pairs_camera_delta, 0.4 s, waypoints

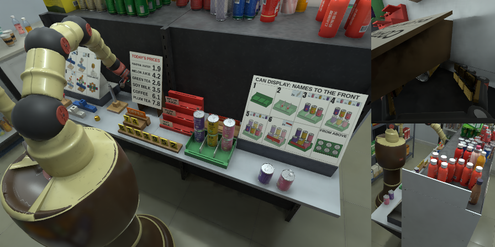R -234 -196 1345, 71 57 41, -63 27 72, 115. Base. Camera 1702, -6 -72 -69

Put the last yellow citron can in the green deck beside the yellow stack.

position x=-27 y=-9 z=+8 rotation rx=-0.1 ry=-0.4 rz=-0.3 grip=-1 | base forward=+0 left=+0 turn_left=+0.0
